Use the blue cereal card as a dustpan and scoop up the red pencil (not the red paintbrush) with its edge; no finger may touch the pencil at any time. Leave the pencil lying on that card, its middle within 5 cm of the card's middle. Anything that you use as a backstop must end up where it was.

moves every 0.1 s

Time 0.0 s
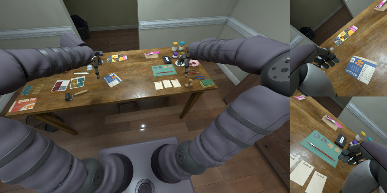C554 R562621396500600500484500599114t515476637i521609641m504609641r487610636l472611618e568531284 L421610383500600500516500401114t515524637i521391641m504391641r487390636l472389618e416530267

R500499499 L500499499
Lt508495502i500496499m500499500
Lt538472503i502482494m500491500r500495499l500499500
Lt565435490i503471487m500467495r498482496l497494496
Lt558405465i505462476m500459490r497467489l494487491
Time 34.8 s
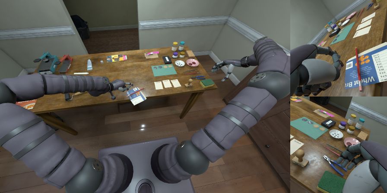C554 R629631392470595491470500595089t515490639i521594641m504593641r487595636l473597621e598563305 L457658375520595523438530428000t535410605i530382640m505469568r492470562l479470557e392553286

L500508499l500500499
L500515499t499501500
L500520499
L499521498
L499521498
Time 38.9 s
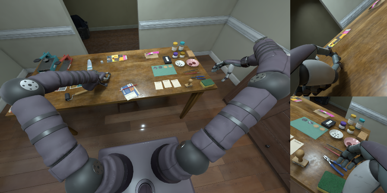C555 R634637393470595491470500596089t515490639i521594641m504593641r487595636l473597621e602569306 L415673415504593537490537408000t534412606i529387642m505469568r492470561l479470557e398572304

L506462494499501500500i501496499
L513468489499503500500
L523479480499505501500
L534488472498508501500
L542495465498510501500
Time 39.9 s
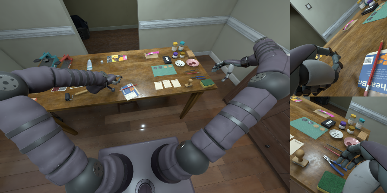C554 R629631391470595491470500595089t515490639i521594641m504593641r487595636l473597621e598563305 L440658390510595530470532410000t534412606i529383641m505469568r492470561l479470557e401549291

L535500471498509500500e503494494
L527500478499506500500e502497497
L515500486499504500500e501499498
Le500499500
hold
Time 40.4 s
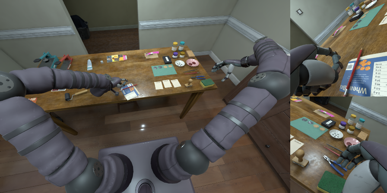C554 R629631392470595491470500595089t515490639i521594641m504593641r487595636l473597621e598563305 L449658383512595528463530412000t534412606i529383641m505469568r492470561l479470557e402547289

hold
hold
hold
L501504500
L503509501
L506514502
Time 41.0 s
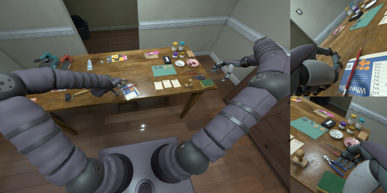C554 R629631392470595491470500595089t515490639i521594641m504593641r487595636l473597621e598563305 L449659383512595528463530412000t534412606i529383641m505469568r492470561l479470557e402548291

L507518503
L508519504
L507519503
L506516503
L504513502
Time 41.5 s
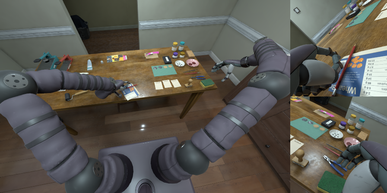C554 R629631391470595491470500595089t515490639i521594641m504593641r487595636l473597621e598563305 L453667385512595528463530412000t534412606i529383641m505469568r492470561l479470557e401554297

L502511500
L501509500
L500508499
L500508499
L499507499
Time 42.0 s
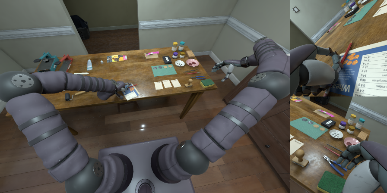C554 R629631391470595491470500595089t515490639i521594641m504593641r487595636l473597621e598563305 L453671385512595528463530412000t534412606i530383641m505469568r492470561l479470557e401557300

L499506499
L498505499i500501500
L497504501
L495503502
L493502503i499505502
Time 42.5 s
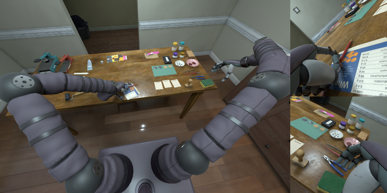C554 R629631392470595491470500595089t515490639i521594641m504593641r487595636l473597621e598563305 L453672386512595529463531413000t534412606i530379639m505469568r492470561l479470557e399559300

L492502503i499506502
L492502504i498507502
Li498507503
hold
Li499507503
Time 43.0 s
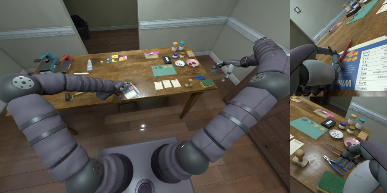C554 R629631392470595491470500595089t515490639i521594641m504593641r487595636l473597621e598563305 L451672388512595529463532413000t534412606i530379639m505469568r492470561l479470557e398560300

Li498508503
Li498509503
hold
L497502499i499509503
L494502501i499509503
L489502504
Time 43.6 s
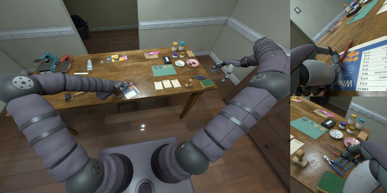C554 R629631392470595491470500595089t515490639i521594641m504593641r487595636l473597621e598563305 L450672389513595529463532413000t534412606i530382640m505469568r492470561l479470557e398560300

L485503507i498509503
L482503510
L480503512i497508503
L476503515
L473503516i497508503
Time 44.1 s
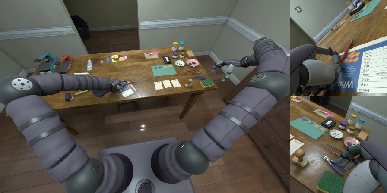C554 R629631392470595491470500595089t515490639i521594641m504593641r487595636l473597621e598563305 L443672394513595529463532413000t534412606i530383640m505469568r492470561l479470557e395562300

L472504517
L473503517
L474504515
L477504513
L481504510i496507503
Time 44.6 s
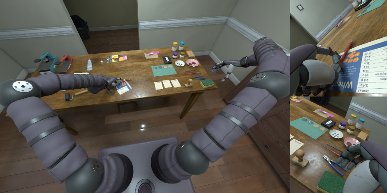C554 R629631392470595491470500595089t515490639i521594641m504593641r487595636l473597621e598563305 L434672401513595529462532413000t534412606i530383640m505469568r492470561l479470557e392566300

L484504508
L488503506
hold
L496503500i499507502
hold
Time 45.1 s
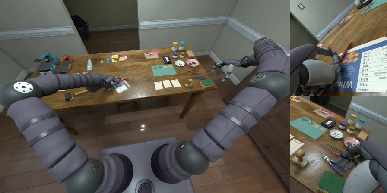C554 R629631392470595491470500595089t515490639i521594641m504593641r487595636l473597621e598563305 L430672403513595529463532413000t534412606i528382640m505469568r492470561l479470557e391567300

L498504498
Li499508502
Li500508502
L496503500
L492503503
L488503506
L484504509
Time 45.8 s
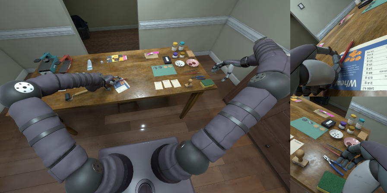C554 R629631392470595491470500595089t515490639i521594641m504593641r487595636l473597621e598563305 L428672405513595529463532413000t534412606i531383640m505469568r492470561l479470557e391568301

L481504511i497507503
L478504513
L474503515i497507503
L473503517
L474503517
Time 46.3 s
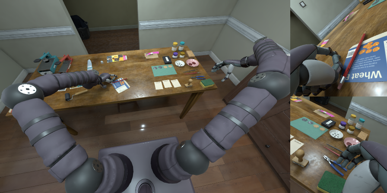C554 R629631392470595491470500595089t515490639i521594641m504593641r487595636l473597621e598563305 L419672412513595529463532413000t534412606i530383640m505469568r492470561l479470557e389572302

L475503516
L477503514
L480504512i497507502
L483504510
L486504507i497506502
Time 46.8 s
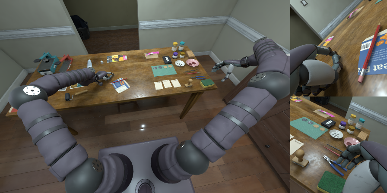C554 R629631392470595491470500595089t515490639i521594641m504593641r487595636l473597621e598563305 L412672418513595529463532413000t534412606i529383640m505469568r492470561l479470557e388577304

L490504504
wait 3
Li498506502
hold
L499498498
L500490497
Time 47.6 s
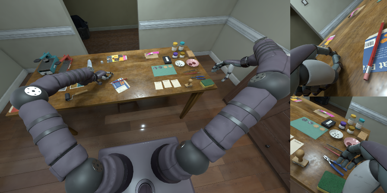C554 R629631392470595491470500595089t515490639i521594641m504593641r487595636l473597621e598563305 L410672419513595529463532413000t534412606i529383640m505469568r492470561l479470557e387578304

L502479494
L505469491
L511467484i501497499
L518474473i502495498
L524484462i502495498
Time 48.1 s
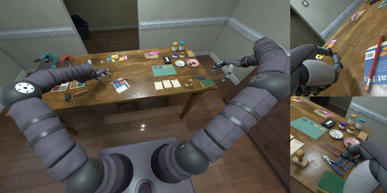C554 R630631391470595491470500595089t515490639i521594641m504593641r487595636l473597621e598563305 L413662414512595528463530412000t534412606i528385641m505469568r492470561l479470557e391567300

L531492453
L534497448
L535500446
L533503449
L530507455
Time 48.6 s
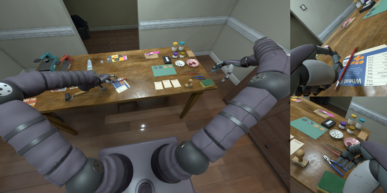C554 R630631391470595491470500595089t515490639i521594641m504593641r487595636l473597621e598563305 L427660393512595528463531412000t534412606i529383640m505469568r492470561l479470557e392555289

L523511463e497495490
L518514471e495502495
L512512480e495505499
hold
L502503495
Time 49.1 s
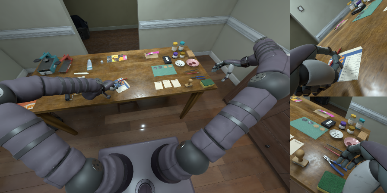C554 R629631392470595491470500595089t515490639i521594641m504593641r487595636l473597621e598563305 L435665382511595528463530412000t534412606i529383640m505469568r492470561l479470557e390555287

hold
hold
hold
L499502499
L499505499
L499508499
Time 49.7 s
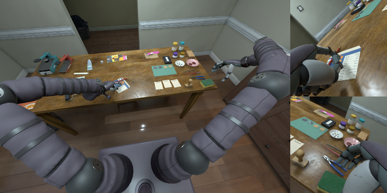C554 R629631392470595491470500595089t515490639i521594641m504593641r487595636l473597621e598563305 L435666382512595528463530412000t534412606i529383640m505469568r492470561l479470557e390555287

L500509499
L500509499
L500509499
L499509499
L499508499
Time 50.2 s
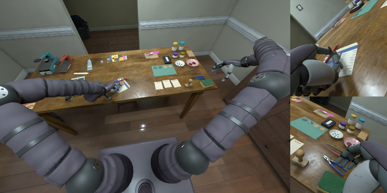C554 R629631392470595491470500595089t515490639i521594641m504593641r487595636l473597621e598563305 L435670382512595528463530412000t534412606i529383640m505469568r492470561l479470557e388558289

L499507499
L499505500
L497503501
L495502503i500501501
L492502505
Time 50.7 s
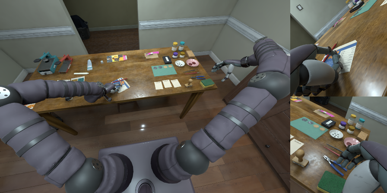C554 R629631392470595491470500595089t515490639i521594641m504593641r487595636l473597621e598563305 L434672382512595528463531412000t534412606i530380639m505469568r492470561l479470557e387561290

L489501506i499503502
L487501507i499504502
L487501508
L487501508i498506502
L487501509i498506502
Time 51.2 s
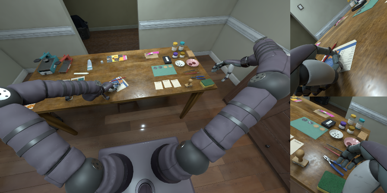C554 R629631392470595491470500595089t515490639i521594641m504593641r487595636l473597621e598563305 L430672386512595528463531413000t534412606i530380639m505469568r492470561l479470557e385562290

L487501508i498505502
L487501508i498506502
L488501507
L490501506
L493502503i498505502
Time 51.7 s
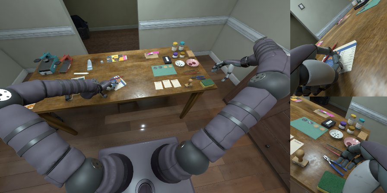C554 R629631392470595491470500595089t515490639i521594641m504593641r487595636l473597621e598563305 L426672389512595529463531413000t534412606i530382640m505469568r492470561l479470557e384564290

hold
Li499505502
Li499506502
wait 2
L496502500i500506502
L494502502
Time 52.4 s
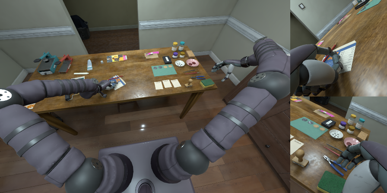C554 R629631392470595491470500595089t515490639i521594641m504593641r487595636l473597621e598563305 L425672390512595529463531413000t534412606i529382640m505469568r492470561l479470557e384564290

L491502504
L488502506i498506502
L487502507i498506502
L487502507
L487502507
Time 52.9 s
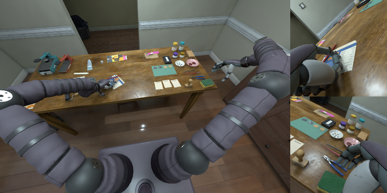C554 R629631392470595491470500595089t515490639i521594641m504593641r487595636l473597621e598563305 L421672393512595529463531413000t534412606i530383640m505469568r492470561l479470557e383566290

L488502507i498506502
L487502507
L487502507i498505502
L488502506
L490502505
